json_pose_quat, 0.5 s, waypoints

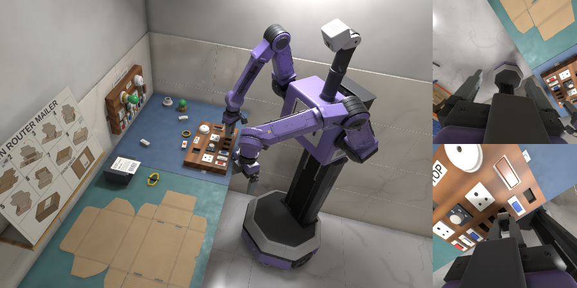R 334 -281 94, 0 1 -100, -94 -34 -1, 21. L 553 138 274, 0 0 -100, 0 -100 0, 94. Base. Camera 1055 697 1162, -40 -60 -69, -87 49 7
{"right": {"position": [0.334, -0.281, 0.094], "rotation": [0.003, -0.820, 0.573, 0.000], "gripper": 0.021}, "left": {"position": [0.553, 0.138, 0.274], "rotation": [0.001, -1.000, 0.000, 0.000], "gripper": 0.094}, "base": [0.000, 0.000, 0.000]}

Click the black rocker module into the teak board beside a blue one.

{"right": {"position": [0.337, -0.279, 0.094], "rotation": [0.001, -0.820, 0.572, 0.001], "gripper": 0.000}, "left": {"position": [0.554, 0.141, 0.273], "rotation": [0.000, -1.000, 0.000, 0.000]}, "base": [0.001, 0.000, -0.005]}
